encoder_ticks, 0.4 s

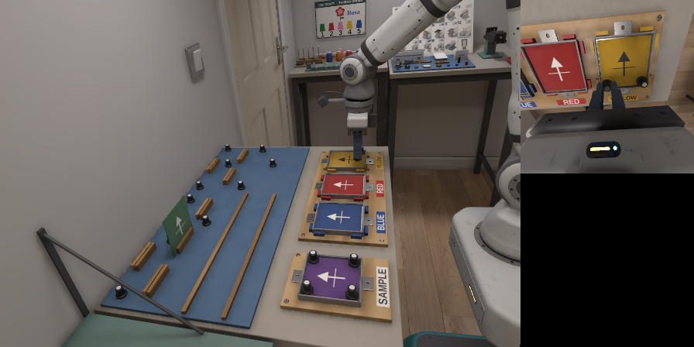R joints 32 6 125 0 48 -30, 385 -205 60, 1 0 -100, -5 -100 0, 13. Torso joints 415. Base. Camera 403 676 506, 25 -84 -48, -97 -21 -13
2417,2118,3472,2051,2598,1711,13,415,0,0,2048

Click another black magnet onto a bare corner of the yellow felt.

2420,2113,3487,2050,2590,1709,0,415,0,0,2048
